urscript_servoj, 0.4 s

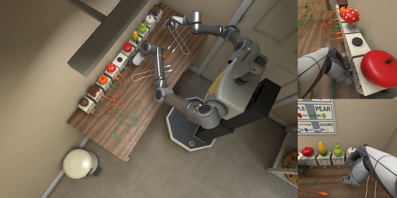R joints 14 47 -16 129 33 -73 76, 598 -272 174, 19 51 -84, 94 -34 0, 40, tips 14 23 134, 25 79 135, 6 79 135, -11 80 131. L joints 45 -1 -42 67 -1 -98 156, 731 7 32, 53 -27 -80, 5 -94 34, 0, tips 18 -39 122, 19 -60 124, 7 -49 68, -12 -47 60. Torso joints 766. Base. Camera 274 631 1513, 11 -27 -96, -84 -54 6
servoj([0.2525, 0.8270, -0.2860, 2.2544, 0.5833, -1.2798, 1.3341]) # right
rq_move(157) # right
set_thumb([0.014, 0.023, 0.134]) # right
set_index([0.025, 0.079, 0.135]) # right
set_middle([0.006, 0.079, 0.135]) # right
set_ring([-0.011, 0.080, 0.131]) # right
servoj([0.7920, -0.0176, -0.7416, 1.1675, -0.0225, -1.7180, 2.7248]) # left
rq_move(255) # left
set_thumb([0.018, -0.039, 0.122]) # left
set_index([0.019, -0.060, 0.124]) # left
set_middle([0.007, -0.049, 0.068]) # left
set_ring([-0.012, -0.047, 0.060]) # left
set_torso([0.766])
set_base([0.000, 0.000, 0.0000])

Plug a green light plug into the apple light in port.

servoj([0.2541, 0.8261, -0.2871, 2.2507, 0.5839, -1.2787, 1.3329]) # right
rq_move(158) # right
servoj([0.7973, -0.0183, -0.7395, 1.1554, -0.0206, -1.7086, 2.7242]) # left
set_thumb([0.021, -0.062, 0.112]) # left
set_index([0.024, -0.039, 0.110]) # left
set_base([0.000, 0.000, 0.0002])
